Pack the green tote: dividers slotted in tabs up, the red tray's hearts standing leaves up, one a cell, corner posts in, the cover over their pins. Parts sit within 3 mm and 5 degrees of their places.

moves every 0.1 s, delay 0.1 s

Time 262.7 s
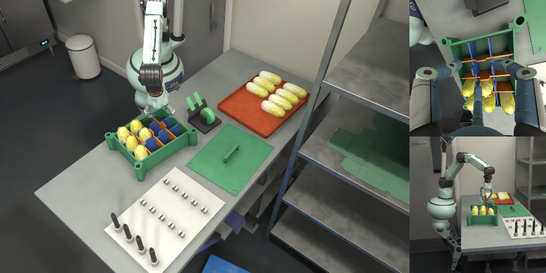C548 R458739503504595530501530405067t500459647i536521647m465521646e452653567

R546496523506493497500
R547498523506492497500
R547499523505492496500
R547500524505493496500
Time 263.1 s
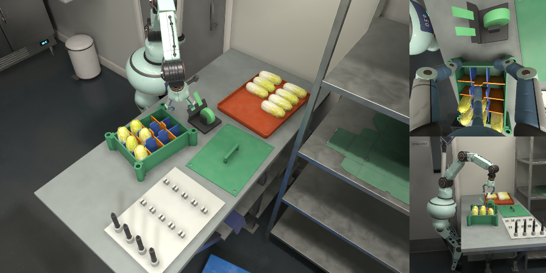C548 R478737513503593538513537408067t500459647i536521647m465521646e461651571

R546501524505493497500
R546503523505492497500
R548504524505492496500
R547504524505493496500
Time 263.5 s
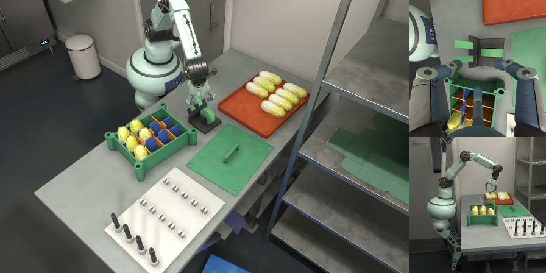C548 R498737524502589545525543413067t500459647i536521647m465521646e469652573

R547504525506493496500
R546505524506492497500
R546507524505492497500
R546508525505493496500
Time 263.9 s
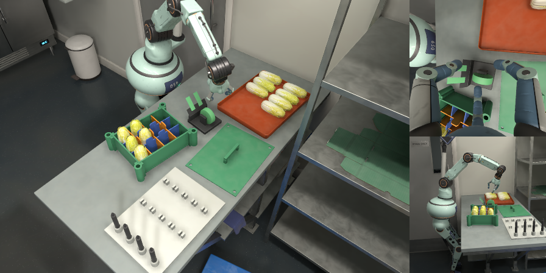C548 R519739535501586552537548420067t500459647i536521647m465521646e479656574

R545508525505493496500
R545509525505493497500
R545510525505492497500
R544511525505493496500
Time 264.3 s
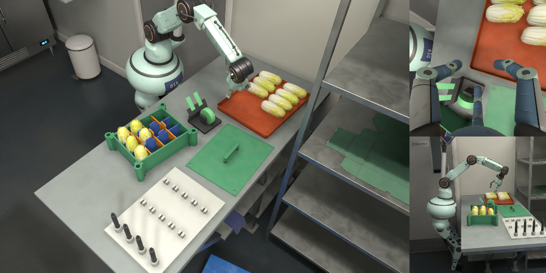C548 R538742546498582558548552429067t500459647i536521647m465521646e489663575

R544513527505493496500
R542514526505493496500
R542516526505492497500
R540519526505493497500
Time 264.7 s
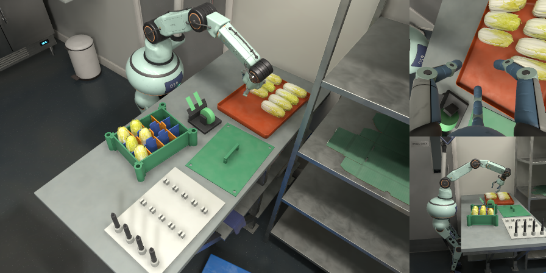C548 R555747556495578562557553438067t500459647i536521647m465521646e501674576

R537522527505493497500
R533527528505493496500
R527531527505493496500
R517529523504495497500
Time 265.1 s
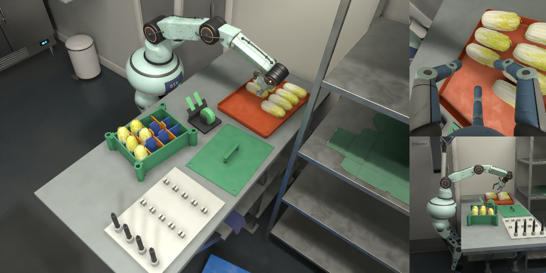C548 R573757569490573568567555450067t500459647i536521647m465521646e512690578

R508526517502496498500
R503517511501498499500
R500509505
R499503501
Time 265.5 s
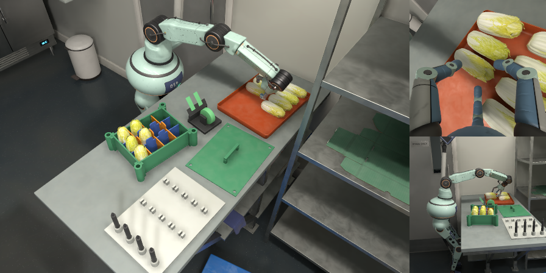C548 R578768577488571570571555457067t500459647i536521647m465521646e517699580

hold
hold
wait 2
R499503501
R498506503
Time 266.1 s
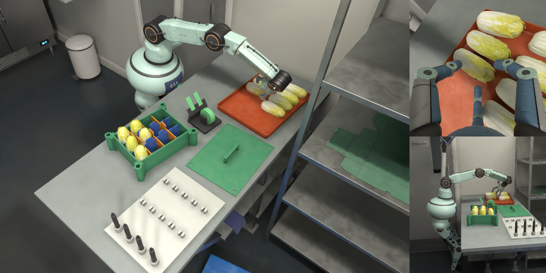C548 R578768578488571570571555457067t500459647i536521647m465521646e517698581

R497510505500501500500
R495513507
R496513508500501500500
R497512508
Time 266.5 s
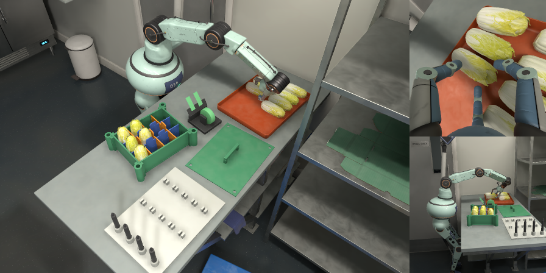C548 R577772579489570570571555456067t500459647i536521647m465521646e517696581

R498510506
R499506503
hold
hold
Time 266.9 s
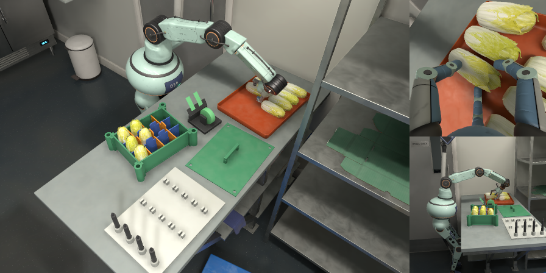C548 R575776582489570570571555456067t500459647i536521647m465521646e517695582

Rt500506500i495497500m505497500
Rt500512500i490494500m510494500
Rt500512500i490494500m510494500
Rt500512500i496498500m504498500
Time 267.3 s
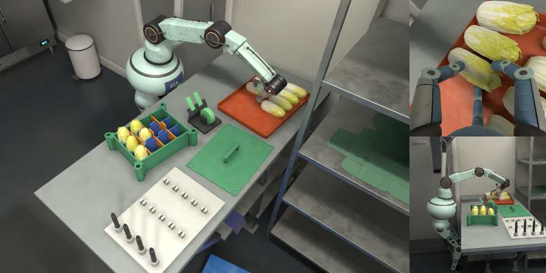C548 R575777582489570570571555456055t500466647i532518647m469518647e517695582

Rt500502498i496498498m504498498
Rt500504498i492496497m509495497
hold
R499498500i492497498
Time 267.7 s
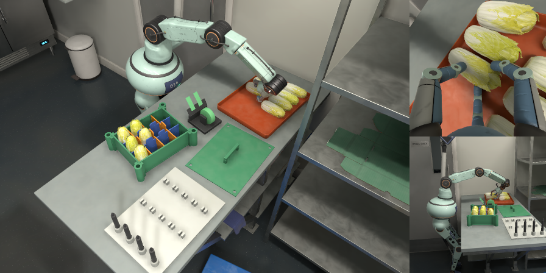C548 R575777582489570570571555456053t500468647i531517646m469518647e517696582

R498495499
R496491497i492498498
R493487496i491498498m510497497
R490482497t500501499i493497498m508497498
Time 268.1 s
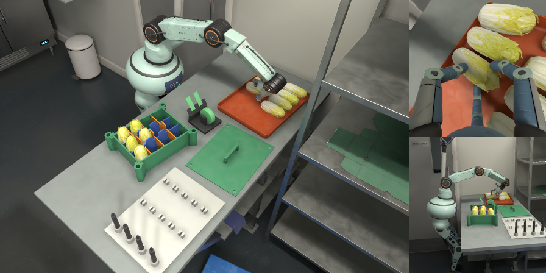C548 R574774582489570570571555456050t500471646i531516646m469516647e516694582

R488479499
R487478502
R487480505
R489485506
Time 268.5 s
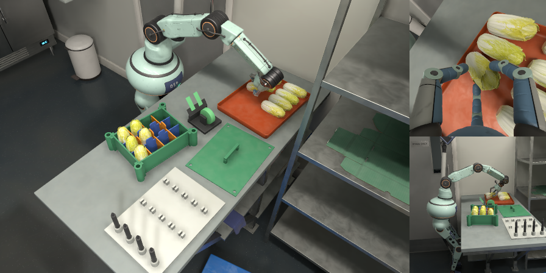C548 R569765582489571570571555455048t500472645i530515646m470515646e512684582

R492491506
R495495503
hold
R500500500
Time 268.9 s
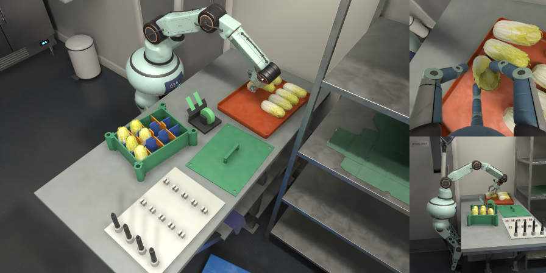C548 R566762584489571570571555456047t500472645i530515646m470515646e510677584

hold
hold
hold
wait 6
R500498502498500499500
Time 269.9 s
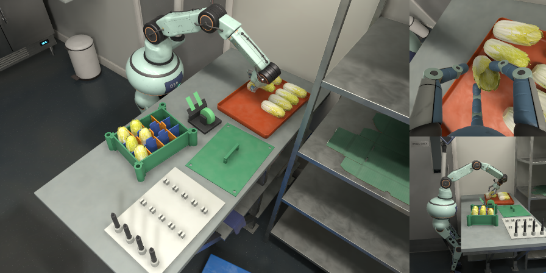C548 R566762584489570570571555456047t500472645i529515646m470515646e510677584

R499496504495500497500t500502500i491497498m510497497
R497493508490500496500t500503499i490496497
R496490510486500495500m510497497
R495486510486501495500
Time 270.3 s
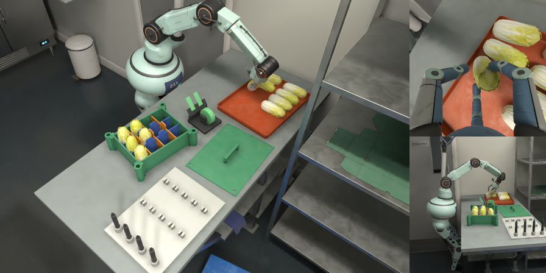C548 R565760586492578562573547450045t500474644i529514646m470514646e508670587

R495481508488502496500
R494473502491506499500
R492467497495510501500
R488464490496514503500
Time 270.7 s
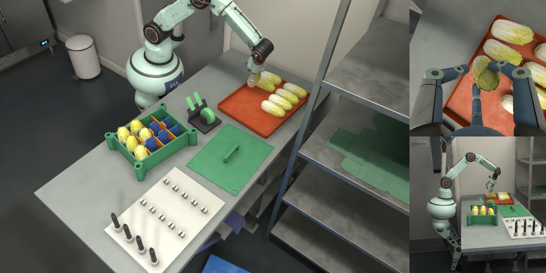C548 R563753588498587550572536441044t500475644i529513645m470514646e500655595

R484465484497516504500
R479468480497517504500
R477472478497517504500
R475475475497518504500
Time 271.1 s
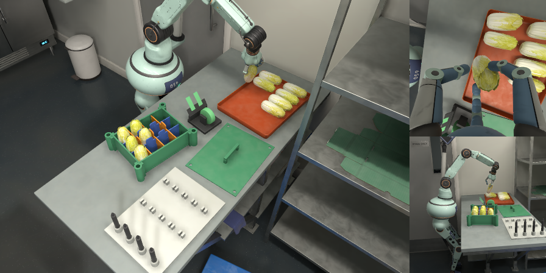C548 R556737580506590544552535422044t500475644i529513645m470514646e489645599

R473478474497517504500
R472481473497517505500
R472482472497517505500
R472484472497517504500
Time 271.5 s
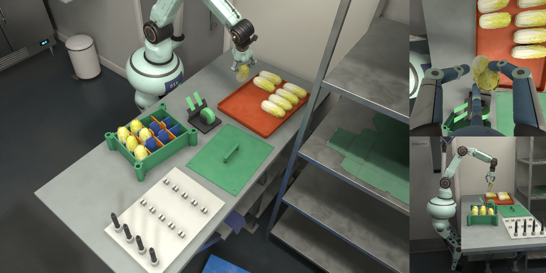C548 R544728569511592538527534410044t500475644i529513645m470514646e479639600

R471485471497518504500
R470486471497518505500
R470487471496517505500
R470488470496518504500
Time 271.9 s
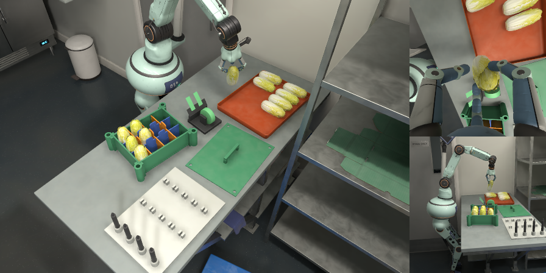C548 R532722556514594530500530405044t500475644i529513645m470514646e471636601

R470489470497518504500
R470490470497517505500
R471491470496517505500
R471492471496517504500
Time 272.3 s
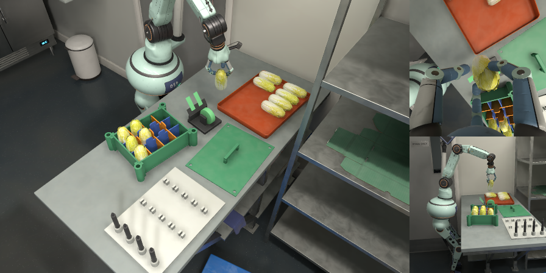C548 R519717543515596522474525407044t500475644i529513645m470514646e466634601

R469492471496518504500
R470493471497518505500
R470494470497517505500
R471495470496517504500
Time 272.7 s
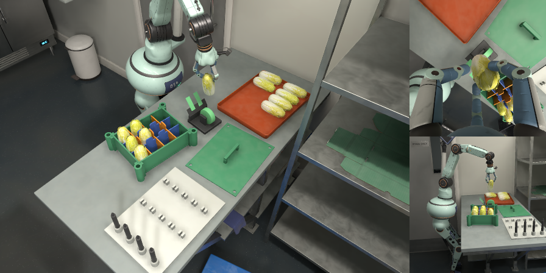C548 R505714530514598513448518417044t500475644i529513645m470514646e463634600

R470495470496518504500
R470496471497517504500
R471497470496517505500
R470498469496518505500
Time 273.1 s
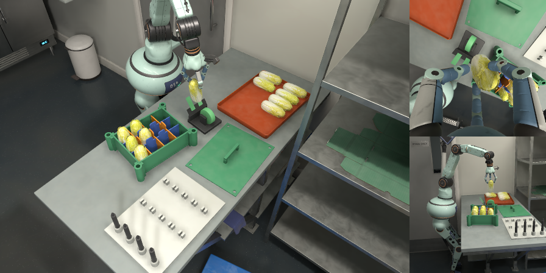C548 R492712516511599505427511432044t500475644i529513645m470513646e460635596

R469498469496518504500
R469499470496517504500
R470500470496517505500
R471502469497518505500
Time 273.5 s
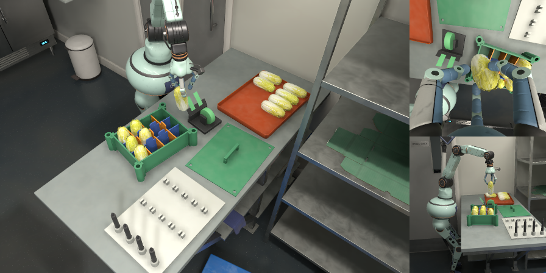C548 R480711504505600499413504451044t500475644i529513645m470513646e458637589

R471503469497518504500
R470505470496518504500
R471506471496517505500
R472510472496517505500
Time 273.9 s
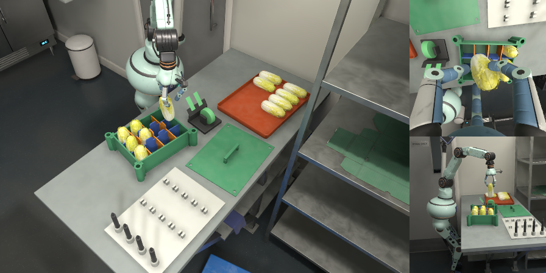C548 R466713489497600493402496479044t500475644i529513645m470513646e456642581

R473515472496517504500
R477521477497516504500
R483526483497513503500
R490527490498509503500
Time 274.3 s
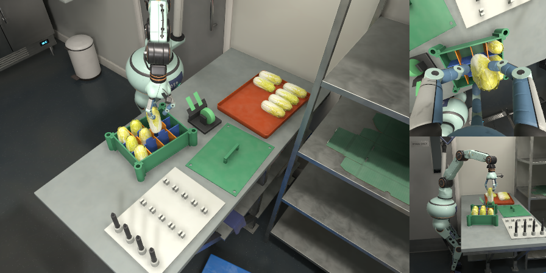C548 R455721478489599491401489504044t500475644i529513645m470513646e454649571

R496525495498505502500
R499518498
R500510500
R500504501500500500500
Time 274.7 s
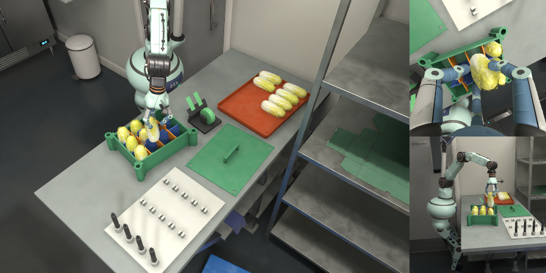C548 R453730476486598489401487511044t500475644i529513645m470513646e454652568

hold
hold
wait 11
R500500500
R500501500
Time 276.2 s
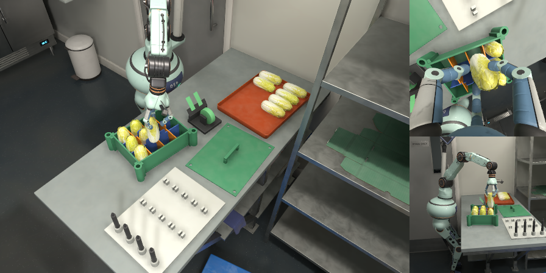C548 R453731476486598489401487511044t500475644i529513645m470513646e454652568

R499503499501500500500
R498505499
R498507499501500500500
R498513500501500500500
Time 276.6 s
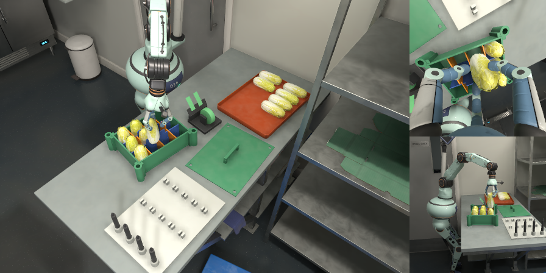C548 R452733476486599491401487511044t500475644i529513645m470513646e454653567

R499520500501500500500
R499525499
R500528499
R500529500
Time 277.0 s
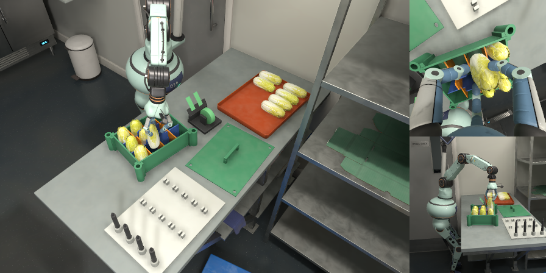C548 R452742476486599492401487510044t500475644i529513645m470513646e454656565

R500530501
R500529500
R500526500
R501521500
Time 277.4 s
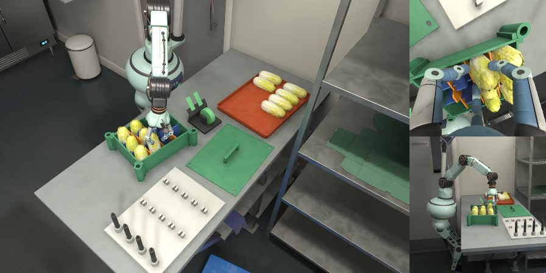C548 R452755476486599492401487510044t500475644i529513645m470513646e454659562

R501514500
R500508500
R500505501
hold
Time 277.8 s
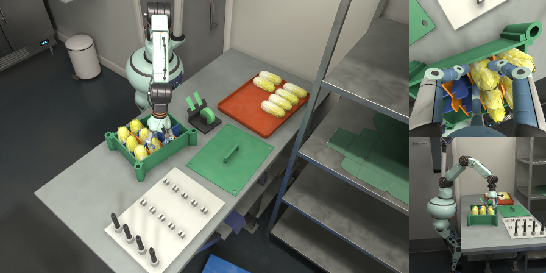C548 R452760476486599492401487511043t500475644i529512645m470513646e455661560

R499503500
hold
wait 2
R500503499i492499499m509499498
R501503499t500495501i496502500m505501499
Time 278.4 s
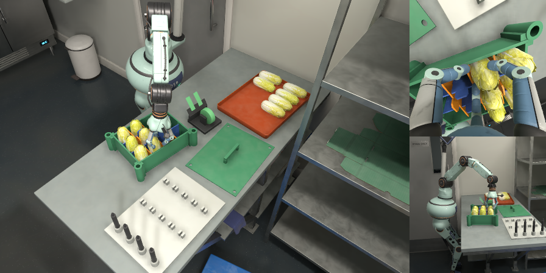C548 R452760476486599491401487510043t500475644i529512645m471512645e455661560

R502503500t500490502i502505501m499504500
Rt500488502i504506501m496506501
R501502500i504507502m496507502
R501500499i503506501m496506501
